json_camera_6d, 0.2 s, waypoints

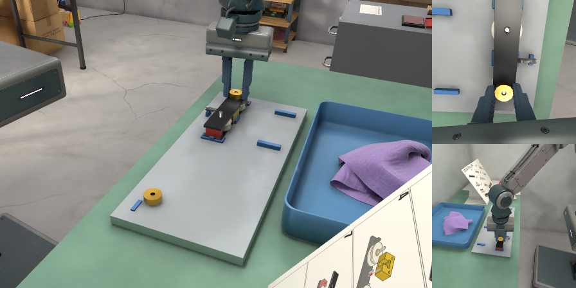R 38 -100 772, -3 84 55, -97 -16 18, 24. Camera 394, 3 -84 -55
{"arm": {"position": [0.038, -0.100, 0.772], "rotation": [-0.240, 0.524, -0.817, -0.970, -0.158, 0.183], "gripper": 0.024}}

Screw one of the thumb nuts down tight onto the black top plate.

{"arm": {"position": [0.038, -0.100, 0.773], "rotation": [-0.693, 0.375, -0.616, -0.720, -0.399, 0.567], "gripper": 0.011}}
